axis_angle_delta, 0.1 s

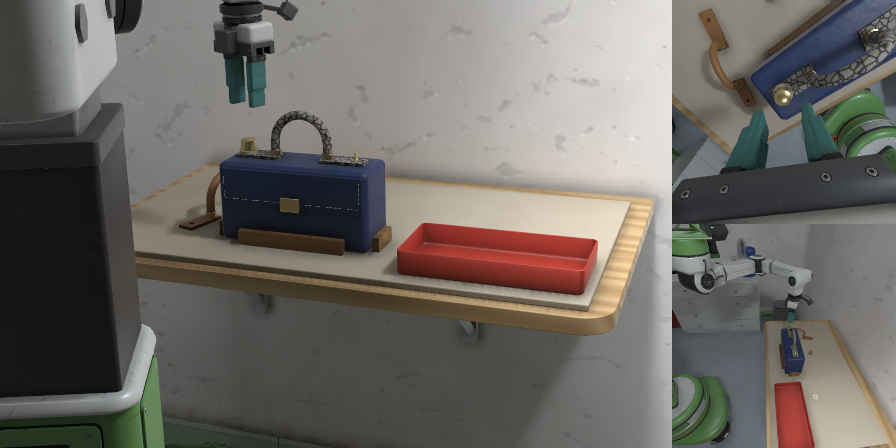R 729 -166 246, 0 -1 -100, -74 -67 1, 38. Base. Camera -962 -239 595, 95 -4 -32, -5 -100 -3

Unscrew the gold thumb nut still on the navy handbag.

position: 0.0 0.2 -3.0; rotation: 0.06 0.01 -1.00 4.8
base: 0.0 0.0 0.0
